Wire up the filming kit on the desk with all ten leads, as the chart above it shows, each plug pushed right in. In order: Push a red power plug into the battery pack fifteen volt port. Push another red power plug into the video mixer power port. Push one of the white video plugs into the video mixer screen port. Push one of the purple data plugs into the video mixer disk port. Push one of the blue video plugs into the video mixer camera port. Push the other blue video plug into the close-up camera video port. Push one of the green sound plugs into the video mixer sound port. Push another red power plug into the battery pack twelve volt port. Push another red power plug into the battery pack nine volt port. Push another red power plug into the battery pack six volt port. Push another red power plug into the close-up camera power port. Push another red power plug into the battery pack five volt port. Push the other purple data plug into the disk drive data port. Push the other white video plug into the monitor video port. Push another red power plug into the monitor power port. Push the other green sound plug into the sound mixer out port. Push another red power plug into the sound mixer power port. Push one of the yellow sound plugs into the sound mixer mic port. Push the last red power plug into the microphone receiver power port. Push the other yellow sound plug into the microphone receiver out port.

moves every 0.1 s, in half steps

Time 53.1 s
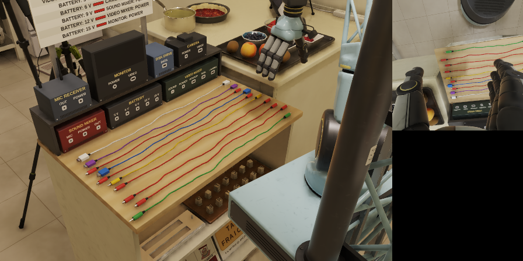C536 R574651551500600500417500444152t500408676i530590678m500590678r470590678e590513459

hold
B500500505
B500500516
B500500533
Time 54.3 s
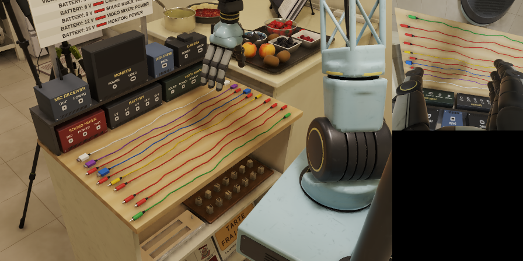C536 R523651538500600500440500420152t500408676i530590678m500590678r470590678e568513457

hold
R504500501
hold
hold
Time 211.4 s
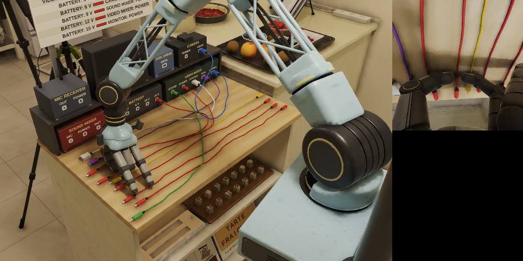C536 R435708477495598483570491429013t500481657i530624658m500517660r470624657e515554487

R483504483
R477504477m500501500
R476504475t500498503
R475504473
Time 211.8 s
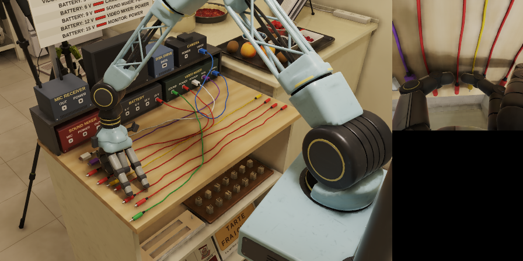C536 R432708474496598483570491429012t500481657i530624658m500517660r470624657e512555485

R477504477t500497503
R486504484
hold
hold
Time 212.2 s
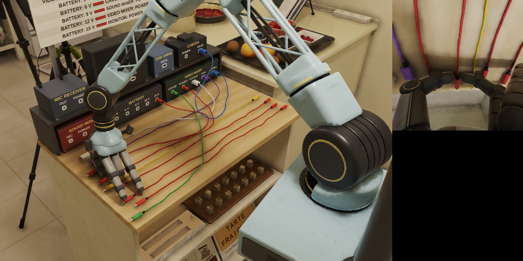C536 R428708471496598483570491429013t500481658i530624658m500517660r470624657e510555483

Rt500500501m500498500
Rt500504500m500495500
hold
Rt500504500m500495500
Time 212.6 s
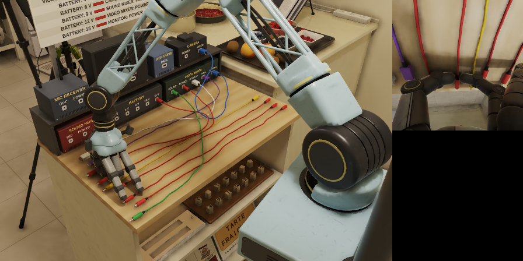C536 R428708471496598483570491429008t500483658i530624658m500514660r470624657e510555483

Rt500503500m500495500
Rt500503500m500495500
Rt500500499m500497498r500499500
Rt500503498i500497502m500493495r500495504
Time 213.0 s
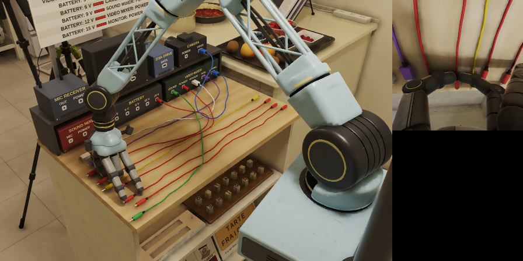C536 R428708471496598483570490429003t500485658i530624658m500511661r470624658e510555483

R502504499t500506496i500493506m500488492r500493506
Rt500507496i500491507r500492506
R500500500t500508496i500493506m500488493r500492506
R500496500i500494504r500492506
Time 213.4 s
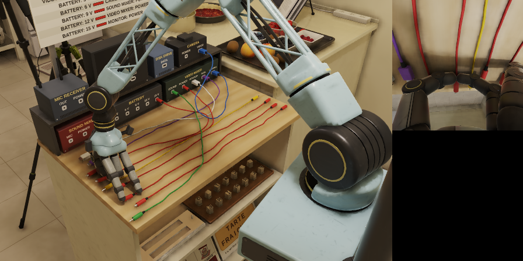C536 R428708470496598482570490429000t500486656i530615666m500508658r470615664e510556483

R500488500i500494504r500492505
R503478501t500507497i500494504m500488494r500492505
R504470505t500505498i500492505m500492496r500492505
R510460509t500503500i500493504m500495498r500492505
